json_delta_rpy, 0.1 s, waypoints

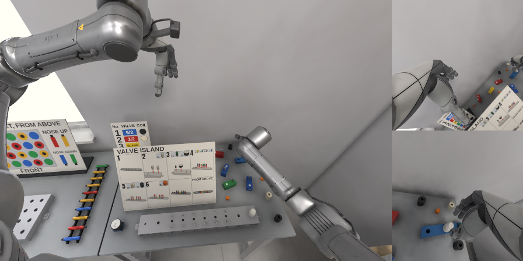R 739 -174 94, -1 0 -100, 94 -34 -1, 34, tips 14 25 135, 26 76 136, 7 76 135, -11 43 71. L 571 186 539, 0 0 -100, -100 0 0, 104, tips 9 10 133, 25 -112 135, 6 -113 135, -11 -113 131. Base. Head 11 43. Camera 139 16 767, 71 13 -69, 18 -98 0

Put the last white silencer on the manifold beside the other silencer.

{"right": {"position": {"x": -0.4, "y": 1.7, "z": -4.9}, "rotation": {"roll": 0.0, "pitch": -0.9, "yaw": -0.2}, "thumb": {"thumb_x": -0.1, "thumb_y": 0.0, "thumb_z": 0.0}, "index": {"index_x": -0.1, "index_y": 0.6, "index_z": 0.0}, "middle": {"middle_x": 0.0, "middle_y": 0.1, "middle_z": -0.3}, "ring": {"ring_x": 0.0, "ring_y": -0.1, "ring_z": 0.4}}, "left": {"position": {"x": -0.1, "y": -0.7, "z": 0.0}}}
